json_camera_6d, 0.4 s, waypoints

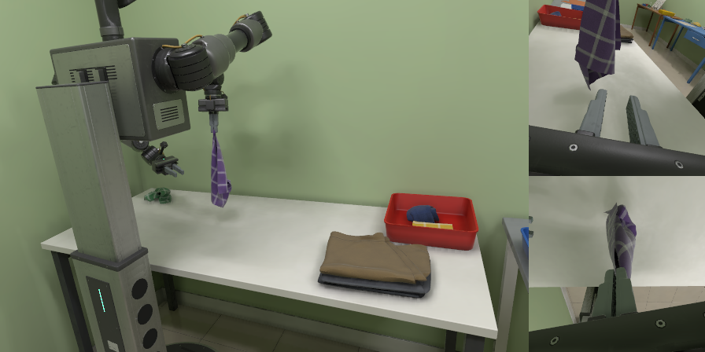R -201 -185 1468, 2 99 12, 98 1 -19, 2. L -380 -13 1613, 73 40 -55, -67 29 -68, 27. Base. Camera 636, -8 -95 -30
{"right": {"position": [-0.201, -0.185, 1.468], "rotation": [0.188, -0.126, 0.974, 0.982, 0.005, -0.189], "gripper": 0.002}, "left": {"position": [-0.380, -0.013, 1.613], "rotation": [0.113, -0.871, -0.478, -0.671, 0.288, -0.683], "gripper": 0.027}, "base": [0.000, 0.000, 0.000]}

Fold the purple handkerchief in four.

{"right": {"position": [-0.199, -0.193, 1.461], "rotation": [-0.083, -0.162, 0.983, 0.993, -0.096, 0.068], "gripper": 0.000}, "left": {"position": [-0.370, 0.003, 1.614], "rotation": [0.064, -0.914, -0.401, -0.595, 0.287, -0.751], "gripper": 0.027}, "base": [0.000, 0.000, 0.000]}
